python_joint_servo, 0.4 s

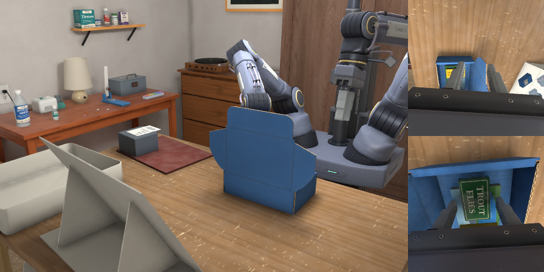R joints -4 50 27 78 -41 71 -49, 533 -56 55, 0 0 -100, -100 -5 0, 69. L joints 1 22 25 69 -34 84 -66, 538 202 291, 26 2 -97, 96 5 26, 40. Torso joints 464. Base. Camera 1479 532 570, -72 -61 -33, -64 77 -1
right.servo_j([-0.073, 0.865, 0.472, 1.368, -0.721, 1.231, -0.864])
right.gripper.move(0.069)
left.servo_j([0.015, 0.390, 0.442, 1.205, -0.599, 1.472, -1.149])
left.gripper.move(0.040)
torso.move(0.464)
base.move(0.000, 0.000, 0.000)

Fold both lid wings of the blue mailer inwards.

right.servo_j([0.005, 0.700, 0.532, 1.332, -0.611, 1.368, -1.000])
left.servo_j([0.015, 0.391, 0.442, 1.204, -0.599, 1.471, -1.149])
